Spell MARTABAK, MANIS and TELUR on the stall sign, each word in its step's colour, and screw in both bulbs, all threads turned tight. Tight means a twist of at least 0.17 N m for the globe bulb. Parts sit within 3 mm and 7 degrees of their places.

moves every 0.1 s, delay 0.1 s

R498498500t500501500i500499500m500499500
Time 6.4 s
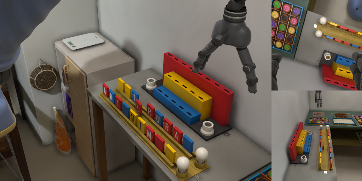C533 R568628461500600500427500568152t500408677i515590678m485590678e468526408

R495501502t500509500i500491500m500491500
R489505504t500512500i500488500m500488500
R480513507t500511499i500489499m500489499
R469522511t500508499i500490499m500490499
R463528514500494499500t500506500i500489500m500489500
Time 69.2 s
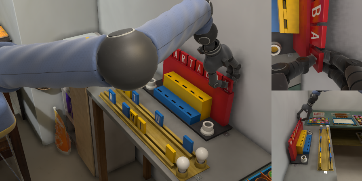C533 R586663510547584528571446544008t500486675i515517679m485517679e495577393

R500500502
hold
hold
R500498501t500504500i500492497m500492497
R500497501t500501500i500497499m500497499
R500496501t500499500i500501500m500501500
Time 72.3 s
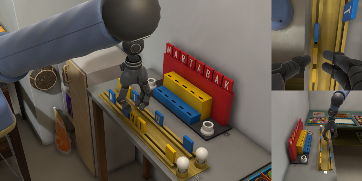C533 R499691509501600500585499553024t500476677i515522678m485523678e496559410

R498499500
hold
hold
hold
R499507500
R499516499t500504500i500496500m500496500
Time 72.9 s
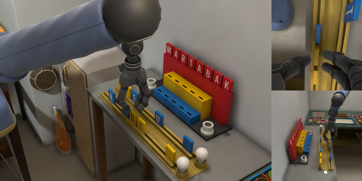C533 R498691509500600500585500553024t500476677i515522678m485523678e497560410

R499517500500499500500t500505500m500495500
R499513500t500505500i500495500m500495500
R499507500500500500500t500505500i500495500m500495500
R499502500t500505500i500495500m500495500
Rt500505500i500495500m500495500
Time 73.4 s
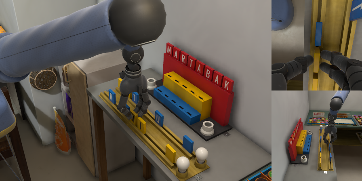C533 R499699508500600500585500553013t500482677i515517678m485517678e499563412

R498496500t500499500i500499500m500495500
R498490500t500503499i500498499m500498499
R500483503t500507497i500496498m500496498
R509477515t500511495i500494497m500495497
R518475528t500509496
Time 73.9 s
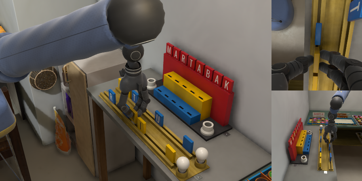C533 R499696509500600500585500553008t500484677i515515678m485514678e498561412

R524476537501500498500t500509497i500493498m500493498
R526478540502500497500
R527479541503500496500
R527480541504500495500
R527481541504500494500
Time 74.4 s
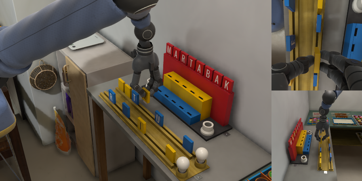C533 R512684529503600502584496553007t500485677i515514678m485514678e498549429

R527482541504500494500
R527482542504501494500
R527483542504501494500e509506526
R525486538503500495500e513515521
R522490531502500497500e510511520
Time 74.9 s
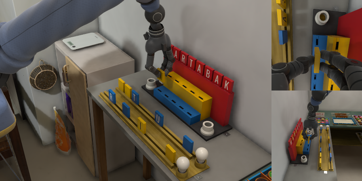C533 R529674553513599508584484552007t500485677i515514678m485514679e500545447

R515494522502500498500e507508515
R508497513e507510508
R502499505e506509502
R500498501e503505500
Re502503500
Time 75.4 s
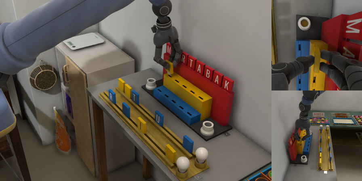C533 R537672564516598510583481552007t500485677i515514678m485514679e503548454

hold
R498499500
R499504500500499499500
R499509500500499498500
R500509500503500495500
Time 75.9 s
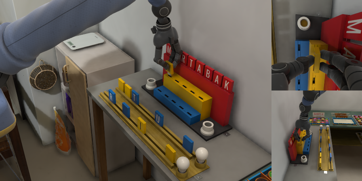C533 R537674564517598510583480553007t500485677i515514678m485514679e503549454

R500506500506500491500
R499505500506500490500
R499505501505500491500
R500503502504500495500t500507497m500492496
hold
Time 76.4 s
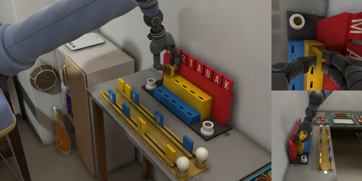C533 R538678564531593518579464550007t500486676i515516679m485516679e504552450

Ri500491496m500490496
R499499500
Rt500505499i500493497m500493497
Rt500502499i500498499m500498499
R499498500t500499500i500501500m500501500
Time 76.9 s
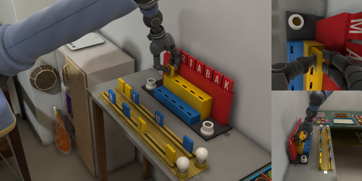C533 R538678564531593519579464550007t500486676i515516679m485516679e505552448

R499497500t500498500i500502500m500502500
Rt500497500i500503500m500503500
R499496500t500496500i500504500m500504500
R498494500t500496500
R498489500i500502499m500502499
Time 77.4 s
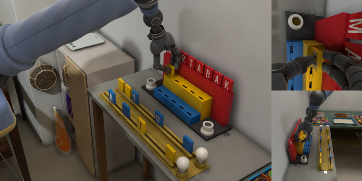C533 R538677564531593519579463550016t500482675i515520679m485520679e504552448

R496482500498497500500t500498501i500500499m500500499
R487475499494486499500
R476473497490473497500t500499501
R472481496486462497500e489484501
R472493496484455497500e492488507
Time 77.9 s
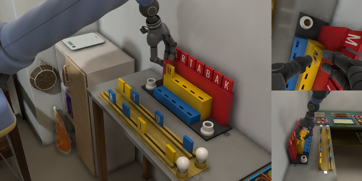C533 R531667563528594518559468574019t500479677i515521678m485521678e500545447

R473502497484452497500e493489510
R473504497484452498500e494489511
R473505497485451499500
R473507497487451500500
R474508496488451500500
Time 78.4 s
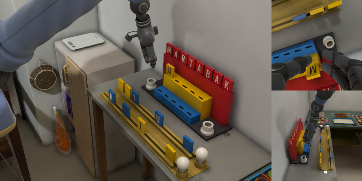C533 R516669561518598511472494596020t500479677i515521678m485521678e495537452

R475509497489450501500
R475511497490450501500
R476513497491450502500
R477513497492450503500
R479515497494451503500
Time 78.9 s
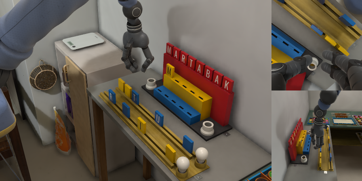C533 R503676559508600505405506531020t500479677i515521678m485521678e491532460

R480516497495452503500e503503513
R481519498496455504500e516520508
R483524498497461504500e532543499
R489523497498474502500e532545496
R494516498499489501500e520531498
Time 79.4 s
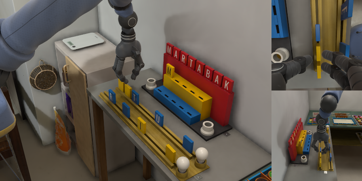C533 R493688558500600500413499451020t500479677i515521678m485521678e497540465

R496507500e510516499
R497501501
hold
hold
hold
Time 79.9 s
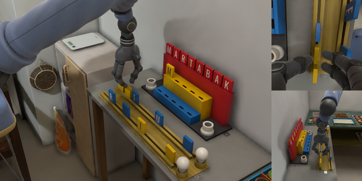C533 R492691558499600499416499446020t500479677i515521678m485521678e503547465

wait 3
R499499500
hold
hold
R499507500
R499516500501500499500t500504500i500495500m500495500
R499518500t500505500
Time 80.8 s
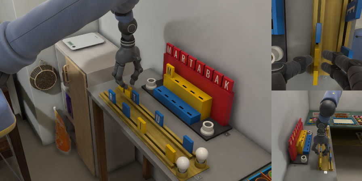C533 R492694558499600499415499447019t500479677i515521678m485521678e503548465

R498514499t500505500i500495500m500494500
R498507500t500505500i500494500m500494500
R498498500t500502500m500494500
R498490500t500502499i500498499m500498499
R499483500500501500500t500506497i500497498m500497498
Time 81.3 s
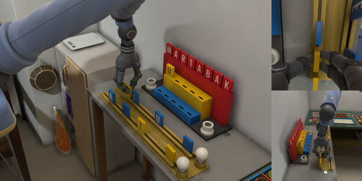C533 R492699557500600500415500447009t500483677i515515679m485514679e505551467

R501471499500507499500t500510496i500495497m500495497
R503460497500517499500i500494497m500493497e493488480
R506459495501531499500i500493497e495492474
R510464493502543498500e500503472
R514468493503550498500e502508473
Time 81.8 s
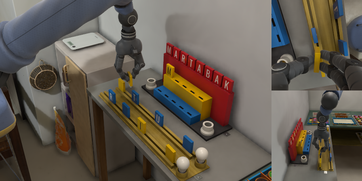C533 R495681556502600501402502480007t500485676i515515678m485514678e501545458

R518470492503552498500e500505475
R520473491503552499500e499503477
R522475491504552499500e499504478
R526478491505552499500e501507479
R529482491506552499500e502509481
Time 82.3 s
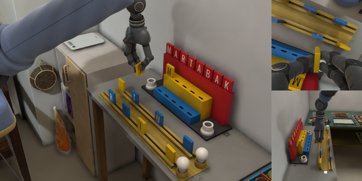C533 R507666551507600505430501572007t500485676i515515678m485514678e501547444

R530487492506551500500e503510485
R532491494506551500500e504512488
R533496497507552500500e506514491
R533502499508552501500e508516494
R532508502509551501500e510518497
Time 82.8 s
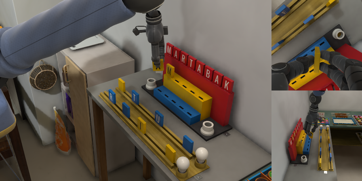C533 R525662548512599508523490597007t500485676i515515678m485514678e502553436

R531512505509549501500e510518501
R527516508507540501500e510517506
R524517509506528500500
R517514508503515499500
R509509505501505499500
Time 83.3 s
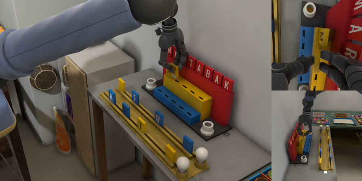C533 R542671551516598510582481554007t500485676i515515678m485514678e507561438

R502503504
hold
hold
hold
hold
R498501499
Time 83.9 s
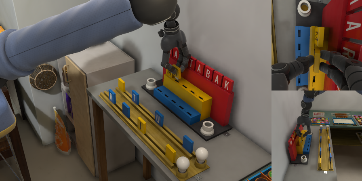C533 R544673552517598510583481552007t500485676i515515678m485514678e508562440

R498504499
R498506500
R499506500
R500504501502500497500
R500502501503500495500
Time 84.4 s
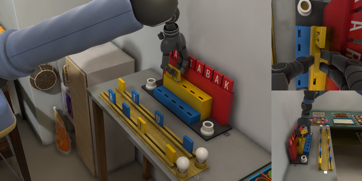C533 R544676552517598510583481553007t500485676i515515678m485514678e508563440

R499501500504500493500
R500501501505500492500
R501503501505500492500
R500504501504500494500
Rm500491496
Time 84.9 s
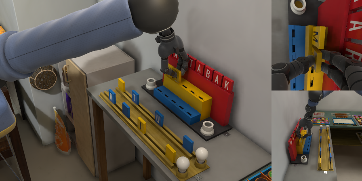C533 R545678553529594517580467551007t500486676i515515678m485515679e508566435

R499500501
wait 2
R499499500t500504499i500493498m500492497
R499498500t500501499i500498499m500497499
Rt500499500i500501500m500501500
R499497500t500498500i500502500m500502500
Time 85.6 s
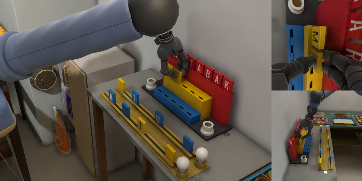C533 R545678553531593518579464550008t500485675i515516679m485516679e509566434

R499496500t500497500i500503499m500503499
R499495500t500496500i500504499m500504499
R498489500i500503500m500503500
R498482498m500502500
R496477484t500498501e496503479
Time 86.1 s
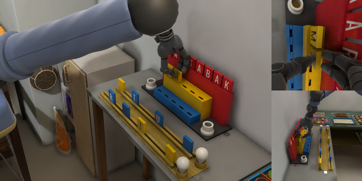C533 R545675553531593519579464550017t500481675i515521678m485521679e508565433

R494475468t500498501i500499500e493509463
R492482456m500499500e491516453
R491490450499500501500e491525450
R492497448497500504500
R492501448495501506500
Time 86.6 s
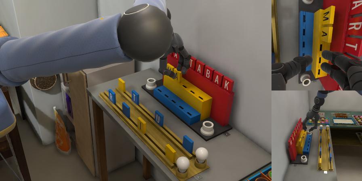C533 R542666532530594519579465550019t500479676i515520678m485520678e503571412

R492503449495501507500
R492505450495501508500
R493505458495501507500
R494505467495501506500e492505485
R495504472495501505500e490493488
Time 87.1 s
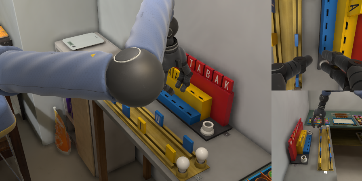C533 R538669506517598512583479551018t500479676i515520678m485520678e498587393

R495503472496501504500e488491487
R495505471497501505500e488494486
R495506470497501505500e488495486
R495507470496501505500e488494486
R495507469496501505500e488493488
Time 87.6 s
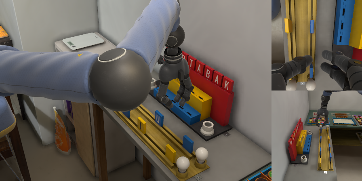C533 R536673489508599506586490551018t500479676i515520678m485520678e491583384

R494509467496501505500e486489488
R494511465496500504500e483482488
R494512466497500503500e480477488
R493513467e477472489
R493515468499500501500e476467493
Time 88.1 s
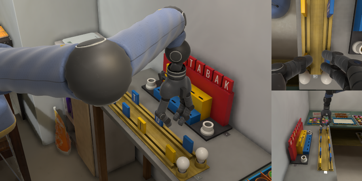C533 R533680470501600500587499550018t500479676i515520678m485520678e482575377

R494519470e478468496
R495521475e485482496
R497517485e494498495
R498511494
R498504499
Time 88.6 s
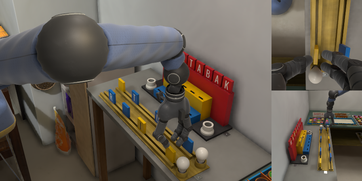C533 R531690457500600500587500550018t500479676i515520678m485520678e473562375

hold
R498498500
hold
R499501500
R500509500
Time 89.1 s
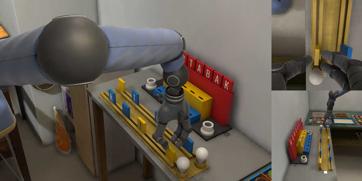C533 R531691457500600500587500550018t500479676i515520678m485520678e473563374

R500516500t500504501i500494500m500494500
R499517500t500504501
R498513500t500505500i500494500m500494500
R498505500t500506500i500494500m500494500
R498497500t500502499i500497499m500499499
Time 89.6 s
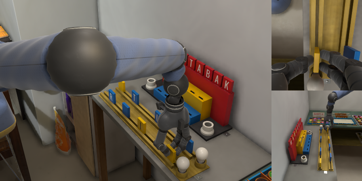C533 R531699457500600500587500550009t500483677i515515679m485515679e476568374

R498489500t500504498m500497498
R499480503500499500500t500508496i500495497m500494497
R501469512500493499500t500510496i500493497m500492497
R503463523501483499500e502486511
R505466533501467498500e508484519
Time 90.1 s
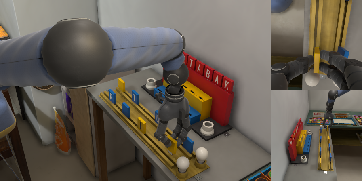C533 R532689461501600500582499557007t500484677i515514678m485514678e474564375

R506471539500454497500e511483524
R506476541500448497500e512482528
R506479542500446497500e511480530
R507481543500445496500e509477533
R507483543499446495500
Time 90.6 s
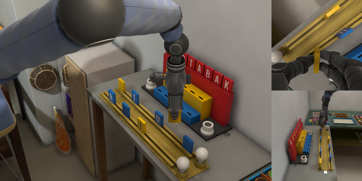C533 R536676483505600502504497600007t500484677i515514678m485514678e479552390

R507484544499446494500
R507485544498446494500
R508487543497446494500
R509488544497446494500e504479541
R509490544497446494500e503480542
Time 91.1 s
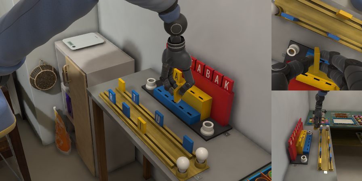C533 R541669508510599505415506553007t500484677i515514678m485514678e483537413

R509492545497446493500e502482543
R509496545496447492500e503486545
R510499544496452493500e507494542
R510505539497465495500e518511528
R510510530499479496500e525524514
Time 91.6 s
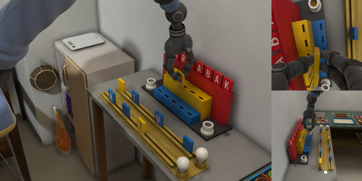C533 R546667534515599508410517459007t500484677i515514678m485514678e484527440

R508511517500491497500e521524503
R503508506501498499500e514518499
R500502501e508510497
R499499500501500499500
hold
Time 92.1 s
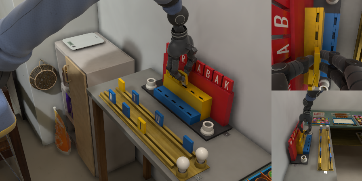C533 R549672541516598510417519448007t500484677i515514678m485514678e492535444

hold
R500504501e510514498
R502510501e516523494
R503509501502500498500e512519492
R501503501503500495500e505511490
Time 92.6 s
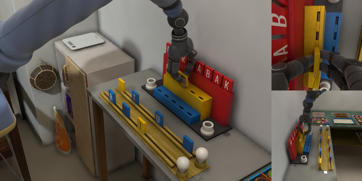C533 R550676541516598511417520448007t500484677i515514678m485514678e495540442

R499499502504500492500
R499501502505500492500
R501503501505500493500
R501503501504500494500
R501501501
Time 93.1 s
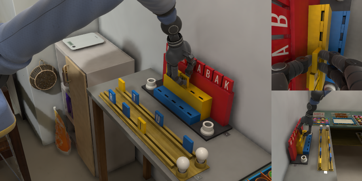C533 R551678542528594518420533450008t500483677i515513678m485513677e496543435

hold
Rm500495499
hold
Rt500508497i500496499m500496499
Rt500503499i500499500m500499500
R499498500t500499500i500501500m500501500
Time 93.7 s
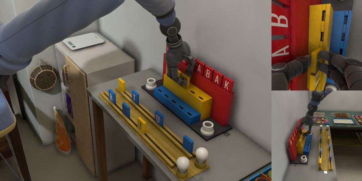C533 R552678542530594519421535450008t500482678i515513677m485513677e496544434

R499497500t500498500i500502500m500502500
R499497500t500497499i500503500m500503500
R499497500t500496499i500504500m500504500
R498495500t500497499i500505500m500505500
R498489499t500499499
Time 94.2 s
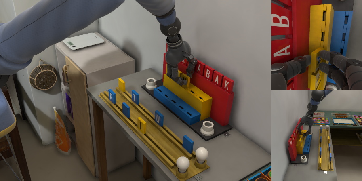C533 R552678542530594519421535450016t500478677i515516677m485516677e496544434

R495483497t500501500i500502501
R482481487t500501500
R469483475t500501500
R462491466499500502500m500500501
R461499463497500505500
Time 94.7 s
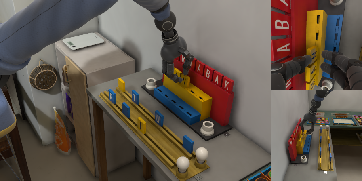C533 R545670536530593519421536450020t500478677i515520678m485520677e491541425

R462506463493500509500
R464511464490500514500
R465514465489500516500
R465517463489500515500
R466520463492500512500
